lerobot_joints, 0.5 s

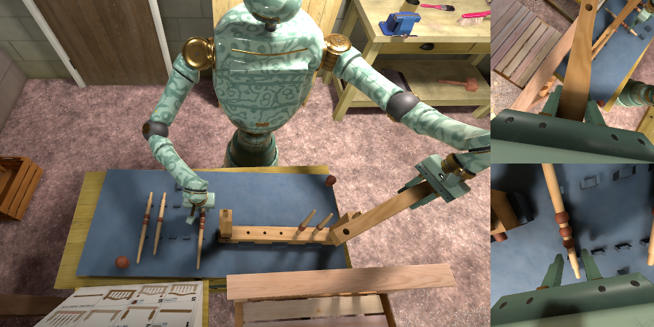R joints 47 38 -48 90 97 -122 83, 475 -263 66, -6 0 -100, -8 -100 0, 34. L joints 93 32 -36 48 132 -147 4, 611 328 413, 15 -39 -91, -93 -36 0, 37. Torso joints 367. Base. Camera 859 -162 1064, -50 7 -86, 7 100 4
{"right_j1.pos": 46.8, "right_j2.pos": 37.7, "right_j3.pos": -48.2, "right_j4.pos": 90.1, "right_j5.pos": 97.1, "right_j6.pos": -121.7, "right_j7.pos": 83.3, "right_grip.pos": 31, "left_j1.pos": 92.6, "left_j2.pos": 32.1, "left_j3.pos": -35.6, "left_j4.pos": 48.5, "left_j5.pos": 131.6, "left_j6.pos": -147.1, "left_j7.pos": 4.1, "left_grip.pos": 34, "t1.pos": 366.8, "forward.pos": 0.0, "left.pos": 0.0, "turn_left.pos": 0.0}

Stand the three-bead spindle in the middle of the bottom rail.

{"right_j1.pos": 43.5, "right_j2.pos": 35.5, "right_j3.pos": -46.1, "right_j4.pos": 87.3, "right_j5.pos": 91.3, "right_j6.pos": -118.1, "right_j7.pos": 78.8, "right_grip.pos": 31, "left_j1.pos": 92.7, "left_j2.pos": 32.2, "left_j3.pos": -35.7, "left_j4.pos": 48.5, "left_j5.pos": 131.8, "left_j6.pos": -147.2, "left_j7.pos": 4.2, "left_grip.pos": 0, "t1.pos": 367.0, "forward.pos": 0.0, "left.pos": 0.0, "turn_left.pos": 0.0}
